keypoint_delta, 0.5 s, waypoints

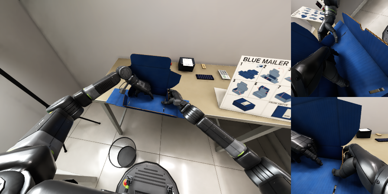R 115 485 411, -62 66 43, 30 -31 90, 38, tips 18 13 124, 14 90 125, 6 44 72, -10 40 65, -21 40 58. L -14 496 428, 4 99 15, -98 1 19, 69, tips 15 12 122, 15 -101 125, 6 -44 75, -10 -40 66, -21 -39 59. Base. Head 10 43. Camera 1310, -1 76 65, 100 2 0

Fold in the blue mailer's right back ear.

R497495501500502496502499504t496493500i500497501m500500500r500500500l500500501 L500511503511500493481502500t503497500i500510502m500500500r500500501l500499501 B500500500 E501500
